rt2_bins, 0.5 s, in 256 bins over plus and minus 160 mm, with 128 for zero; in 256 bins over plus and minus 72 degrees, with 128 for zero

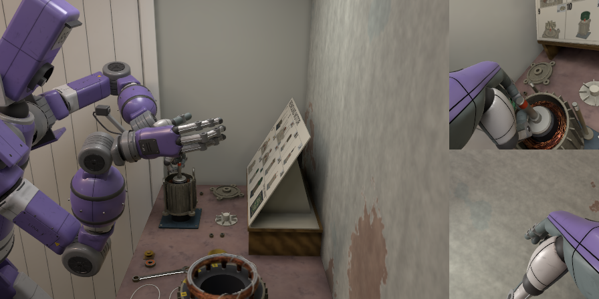R 545 -237 490, 83 53 18, 52 -85 10, 96, tips 15 -12 123, 21 106 124, 4 106 125, -13 107 122. L 474 237 172, 8 -1 -100, -57 -82 -4, 0, tips 16 -38 105, 19 -54 106, 7 -43 69, -10 -41 61. Base. Camera 525 -1099 747, 7 93 -35, 100 -8 0

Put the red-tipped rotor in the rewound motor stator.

0 128 128 128 128 128 128 0 128 128 128 128 128 128 128 128 128 128 128 128 128 128 138 129 129 128 219 128 132 128 128 126 128 128 128 131 128 128 130 128 128 128
